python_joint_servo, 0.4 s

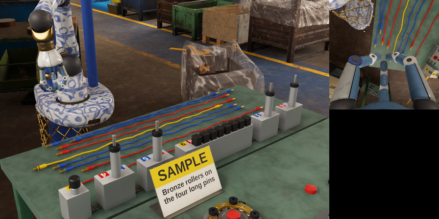R joints 19 9 -10 95 7 78 -19, 429 -165 252, 3 10 -99, 98 -19 1, 12, tips 0 -16 145, 11 6 144, -11 6 144. Torso joints 505. Base. Camera 1809 -513 764, -79 46 -40, 51 86 -1
arm.servo_j([0.324, 0.149, -0.178, 1.662, 0.127, 1.357, -0.335])
arm.gripper.move(0.012)
arm.move_thumb(0.000, -0.016, 0.145)
arm.move_index(0.011, 0.006, 0.144)
arm.move_middle(-0.011, 0.006, 0.144)
torso.move(0.505)
base.move(0.000, 0.000, 0.000)

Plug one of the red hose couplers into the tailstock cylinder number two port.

arm.servo_j([0.319, 0.190, -0.209, 1.658, 0.162, 1.294, -0.077])
arm.gripper.move(0.024)
arm.move_thumb(0.000, -0.020, 0.147)
arm.move_index(0.017, 0.010, 0.147)
arm.move_middle(-0.017, 0.010, 0.147)
